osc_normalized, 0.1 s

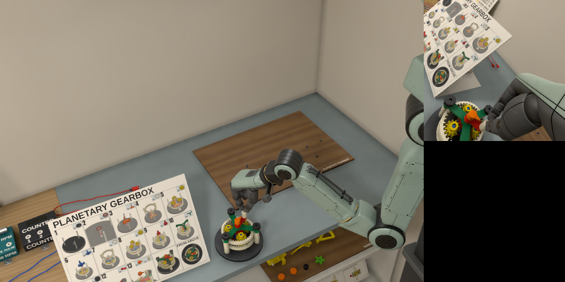R 359 371 143, 3 5 -100, 78 62 6, 0, tips 19 47 149, 22 63 150, 8 52 89, -14 49 79. Base. Camera -620 694 1271, 75 -18 -64, -30 -95 -8

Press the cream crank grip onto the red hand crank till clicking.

[0.000, 0.000, 0.000, 0.000, 0.000, 0.000, 1.00, 0.000, 0.000, 0.000, 0.000, 0.000, 0.000, 0.000, 0.000, -0.010, 0.000, 0.000, -0.010, 0.000, 0.000, 0.000]
